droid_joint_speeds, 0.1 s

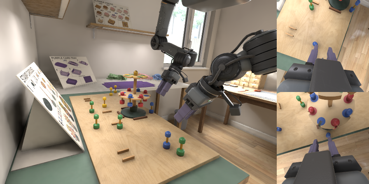R joints -1 25 -94 102 82 -56 23, 194 -89 141, 52 -7 -85, -13 -99 0, 34. L joints -10 29 -12 95 -64 -29 1, 317 186 138, 10 -52 -85, -98 -19 0, 34. Torso joints 775. Base. Camera 690 507 335, -50 -83 -25, -86 50 6

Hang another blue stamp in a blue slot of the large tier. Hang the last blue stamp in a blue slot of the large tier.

[-0.88, -0.78, 1.42, -0.38, 0.02, 0.60, -0.26, 0.63, 0.15, -0.06, 0.01, -0.27, 0.05, 0.06, -0.03, 0.64, 0.003, 0.000, 0.000, 0.00]
